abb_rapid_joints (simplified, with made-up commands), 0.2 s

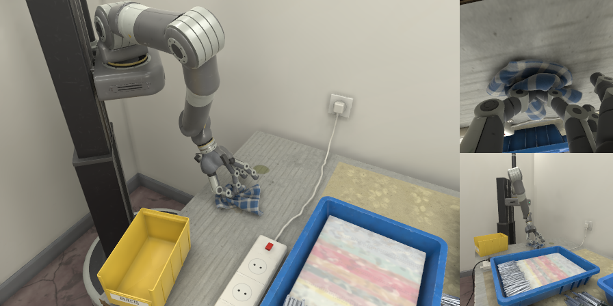R joints 67 75 19 138 26 -69 -85, 337 -226 32, 37 -31 -88, 82 56 15, 0, tips 0 -12 176, 30 94 176, 0 8 179, -30 94 176. Torso joints 915. Camera 103 -1078 861, 20 77 -60, 97 -26 0
MoveAbsJ [67.1,75.4,18.6,137.6,25.5,-68.8,-84.6], v10, fine, tool0;
g_MoveTo 0.0;
Set_thumb [0.0,-12.3,176.2];
Set_index [30.3,94.1,176.3];
Set_middle [0.0,7.8,179.2];
Set_ring [-30.3,94.2,176.3];
Set_torso [915.4];

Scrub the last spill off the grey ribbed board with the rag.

MoveAbsJ [69.5,73.0,15.0,135.4,18.7,-62.1,-85.2], v300, fine, tool0;
Set_thumb [0.0,18.3,158.8];
Set_middle [0.0,-38.6,146.7];
